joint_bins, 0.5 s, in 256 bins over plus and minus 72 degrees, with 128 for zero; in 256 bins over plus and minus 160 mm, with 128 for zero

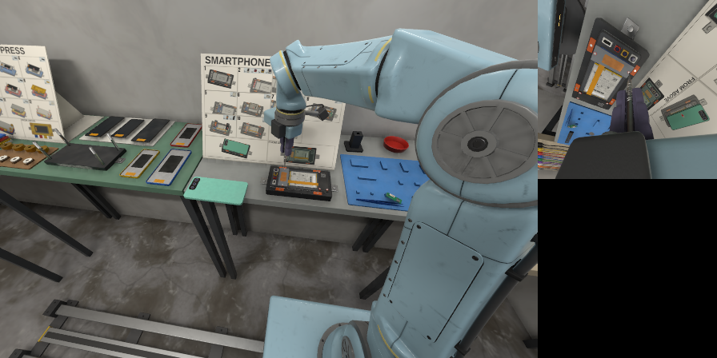R joints -4 13 30 94 -33 89 -126, 446 208 99, 0 0 -100, 72 70 0, 7. Torso joints 258. Base. Head 8 46. Camera 19 196 427, 69 10 -72, 14 -99 0

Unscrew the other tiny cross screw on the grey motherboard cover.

128 127 128 127 127 130 124 0 128 128 128 128 128 128
